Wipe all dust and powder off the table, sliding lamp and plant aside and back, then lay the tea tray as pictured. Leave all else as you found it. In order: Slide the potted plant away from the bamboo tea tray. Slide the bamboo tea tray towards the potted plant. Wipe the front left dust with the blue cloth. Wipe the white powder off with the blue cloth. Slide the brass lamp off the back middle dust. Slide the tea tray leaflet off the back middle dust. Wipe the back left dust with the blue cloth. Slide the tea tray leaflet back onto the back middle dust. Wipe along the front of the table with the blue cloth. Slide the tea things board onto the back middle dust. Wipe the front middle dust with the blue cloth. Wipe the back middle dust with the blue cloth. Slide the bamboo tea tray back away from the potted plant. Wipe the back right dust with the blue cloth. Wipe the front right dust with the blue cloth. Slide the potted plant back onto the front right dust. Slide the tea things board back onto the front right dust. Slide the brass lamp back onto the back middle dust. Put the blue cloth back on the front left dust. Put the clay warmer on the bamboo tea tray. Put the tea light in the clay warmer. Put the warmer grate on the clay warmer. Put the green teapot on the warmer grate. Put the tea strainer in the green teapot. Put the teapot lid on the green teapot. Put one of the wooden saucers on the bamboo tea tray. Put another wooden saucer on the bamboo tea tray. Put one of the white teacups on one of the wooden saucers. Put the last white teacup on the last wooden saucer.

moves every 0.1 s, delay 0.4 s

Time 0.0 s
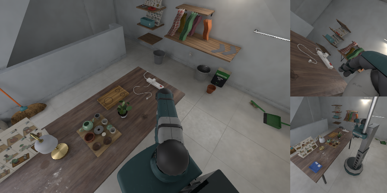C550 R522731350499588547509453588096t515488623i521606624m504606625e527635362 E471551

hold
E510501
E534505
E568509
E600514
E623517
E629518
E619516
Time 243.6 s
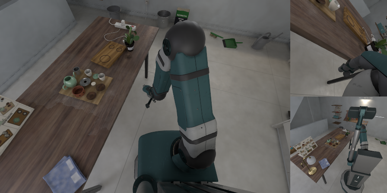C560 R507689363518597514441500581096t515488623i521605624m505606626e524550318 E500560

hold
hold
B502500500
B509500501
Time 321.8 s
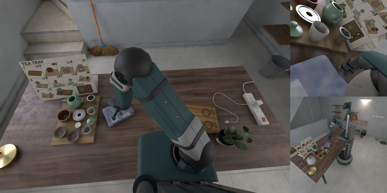C560 R449700340502600498424503565096t516488623i521606624m504607625e490563309 E500560

R476503533499502500500m500501501
R479503546499505499500
R487503553499506499500t499501500
R493503556499507499500
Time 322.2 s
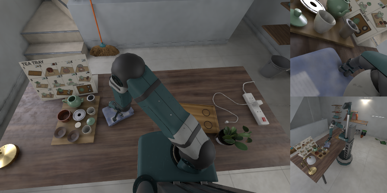C560 R445706343502600498424503565096t515487623i521605624m504606625e487569312 E500560

R496503557499507499500
R496503558500507500500
R493503557500506500500i499501499m499502500
R490503556499505499500
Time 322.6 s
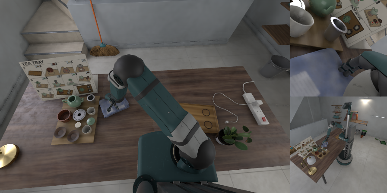C560 R438706361502600498428503570096t515487623i522605624m505606625e489575318 E500560

R489503556499505499500
R489503556499504499500t500502500
R493503554500504500500t501503500
R501503551500505500500t501504501i500498501m499501501
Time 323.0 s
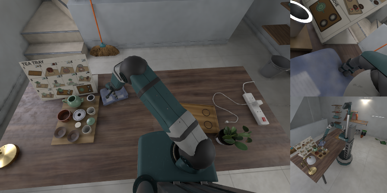C560 R434706384501600498435502576096t515488622i521605624m504606625e491585326 E500560

R520503537499506500500i500496502
R539503522499507500500t500504501i500494502
R552503510499508500500t500502500i499493502
R558503505499508499500t499501500i499493502m499499500
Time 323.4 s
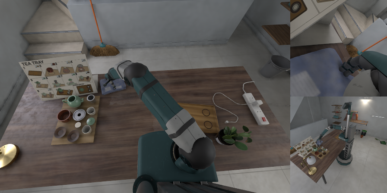C560 R430706407502600498440503580096t515490622i521606623m504607625e492601332 E500560

R559503503499508499500i499494501
R560504503499509499500i499494501m499498500
R560503503498509499500
R560503503498509499500i500495501
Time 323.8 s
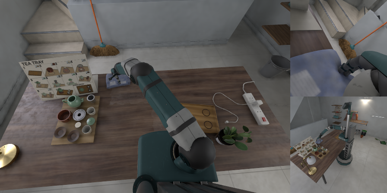C560 R446706415501600498448502585096t516493623i521603625m504608626e500595336 E500560

R560504503498509499500i500495501
R560504502498509499500i500494501
R561503502499510499500
R561503503499510499500i500494502
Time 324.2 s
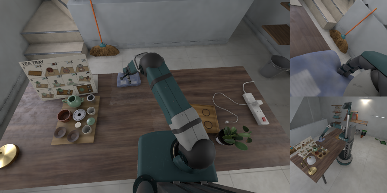C560 R469706416501600498459502591095t516493623i520600625m504606625e510587339 E500560

R561503503498510499500i500493502
R561504503498510499500
R561504503498511500500i499494501
R561504503498511500500i499496501
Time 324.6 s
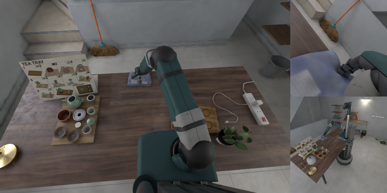C560 R492706417500600498471502596094t516493623i521598626m504606625e521582341 E500560

R561504503498510499500m498501500
R561504503498510499500t499500500i499497500m498502500
R561504503498511500500i499498500
R561504502498511500500i499499500
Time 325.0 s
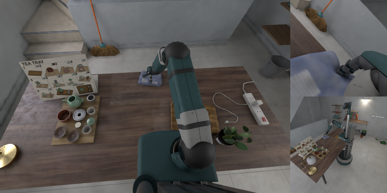C560 R513706419500600498484502599092t516493623i521596627m504605626e530580342 E500560

R557504495498510500500i500499500
R549504486498508500500i500499500m499502500
R533504479499506500500
R517504477
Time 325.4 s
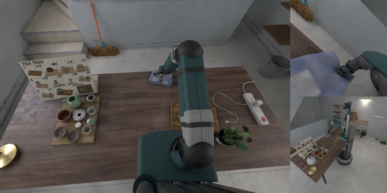C560 R539706421500600498501502600093t516492623i521596627m504606626e544580343 E500560

R508503484498501500500m499500500
R504503492
Ri500496501m500499500
Rt501500500m500498500
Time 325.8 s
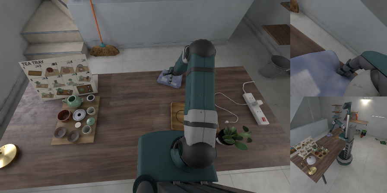C560 R554706415499600499511502599095t515493623i521599626m504608625e551577341 E500560

R502503498i500495501
hold
hold
Rm499498501
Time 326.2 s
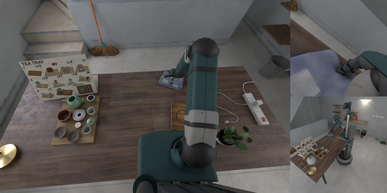C560 R556706413500600498511502599095t516493623i521598626m504607625e551576341 E500560

Ri500495501
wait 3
Ri500495501
hold
Rm500499500
Ri500495501
Rm500499500
R491504497498498500500
R477504496498496500500
R461503495499493500500
R448503495499490500500
R442503494498489500500
R440503494498489500500m501501501
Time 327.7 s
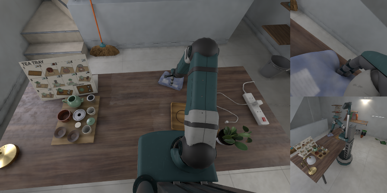C560 R553706412500600498509502600093t516493623i520597626m504606625e549576341 E500560

R439503494498489500500i501497501
R438504495498489500500
R438504495499489500500
R438504494499488500500i502498500m501502500
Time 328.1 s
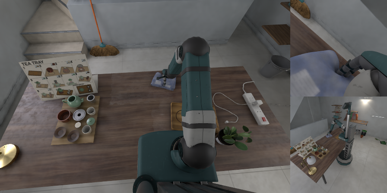C560 R536706411500600498498502600092t515493623i520596626m504605625e541575341 E500560

R437504494498489500500i502499500
R437504494498489500500
R438503494498489500500i501499500
R438503495498489500500m501502499
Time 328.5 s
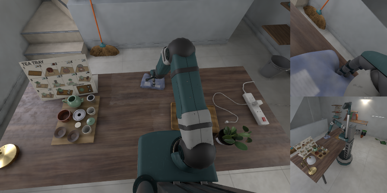C560 R510706409501600498480502598092t515493623i520596627m504605626e526576340 E500560

R438504495499490500500
R438504494499490500500
R438503494499490500500
R438503494499491500500t501500500i501497501m500502500
